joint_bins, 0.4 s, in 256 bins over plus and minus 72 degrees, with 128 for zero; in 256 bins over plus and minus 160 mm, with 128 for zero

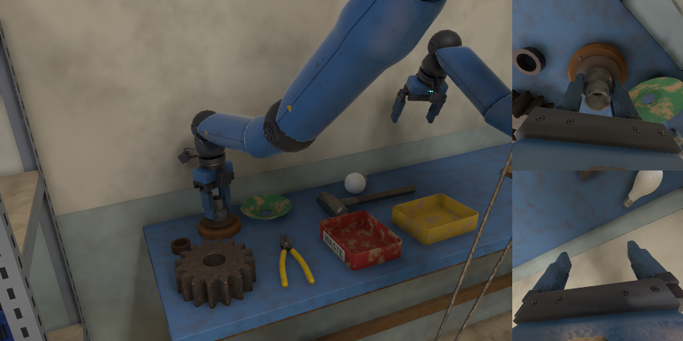R joints 0 18 102 0 -96 15, 615 -216 210, 42 0 -91, 24 96 11, 94. L joints 15 38 45 0 -84 -168, 625 362 57, 0 0 -100, 45 -89 0, 45. Torso joints 771. Base. Camera -359 586 595, 87 -30 -40, -35 -93 -7

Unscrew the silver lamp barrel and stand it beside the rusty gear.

128 128 127 128 128 128 255 128 130 122 128 132 133 95 128 128 128 128
